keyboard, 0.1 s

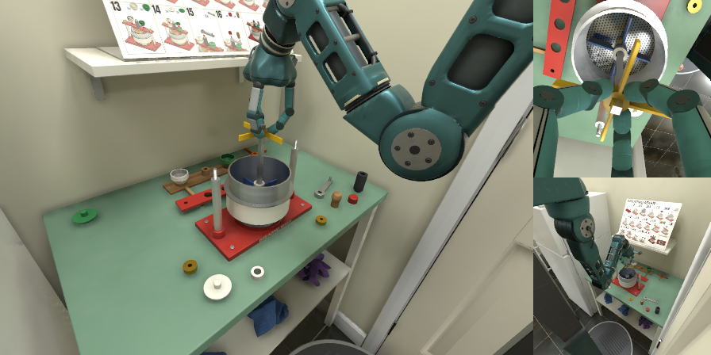R 10 193 496, -2 100 -1, 51 0 -86, 18, tips 0 -19 152, 9 5 151, -19 11 152. Base. Camera 1237, 3 53 84, 100 -6 0

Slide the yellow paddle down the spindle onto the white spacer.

> f17 x15
